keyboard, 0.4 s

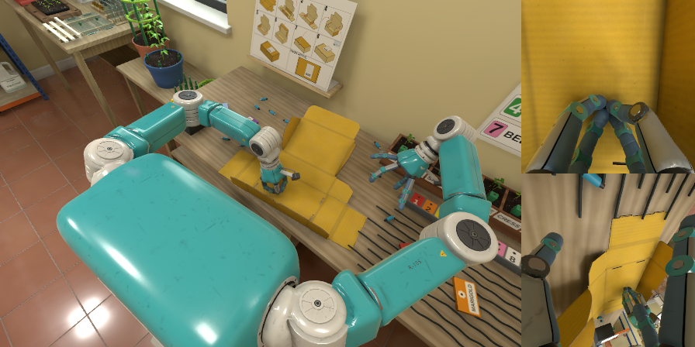R 386 607 444, -50 86 -9, -85 -50 -15, 107, tips 0 -68 123, 90 0 114, 0 53 123, -95 0 109. L 75 717 486, 23 97 -10, 17 -14 -97, 0, tips 0 7 124, 12 0 127, 0 -6 123, -8 0 123. Base. Camera 733, 2 79 61, 100 -3 0

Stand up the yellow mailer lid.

R> a17 f54 w39 k1 j2
